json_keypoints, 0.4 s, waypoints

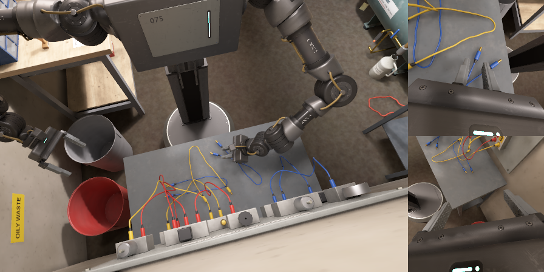R 343 -462 290, 45 58 -68, 89 -29 34, 110. L 388 77 57, -19 -61 -77, -96 28 1, 26. Base. Camera 649 -33 1078, -33 4 -94, 22 97 -4
{"right": {"points": [289.0, -531.9, 371.1, 285.3, -443.0, 267.6, 401.2, -481.0, 312.4]}, "left": {"points": [410.2, 150.5, 149.3, 365.3, 83.3, 57.6, 409.9, 70.1, 57.2]}, "base": [0.0, 0.0, 0.000]}

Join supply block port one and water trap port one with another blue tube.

{"right": {"points": [289.1, -530.8, 371.2, 285.2, -442.0, 267.7, 401.2, -479.9, 312.3]}, "left": {"points": [407.7, 144.7, 143.4, 362.6, 78.1, 51.5, 406.0, 64.5, 51.2]}, "base": [-0.1, 0.0, 0.000]}
